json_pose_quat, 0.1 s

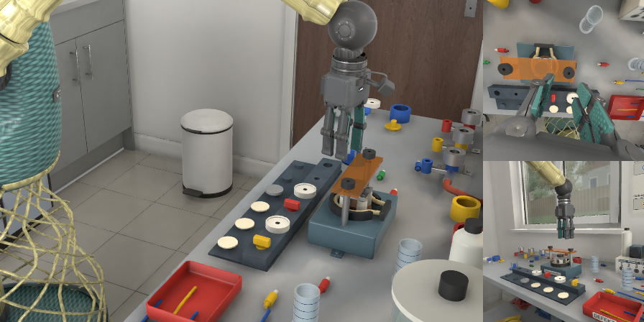R 856 -349 225, 0 0 -100, -61 -79 0, 44. Camera 680 -1482 747, -1 90 -45, 100 2 1
{"arm": {"position": [0.856, -0.349, 0.225], "rotation": [0.001, 0.946, -0.324, 0.003], "gripper": 0.044}}

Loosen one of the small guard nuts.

{"arm": {"position": [0.859, -0.353, 0.219], "rotation": [-0.002, 0.946, -0.324, 0.004]}}
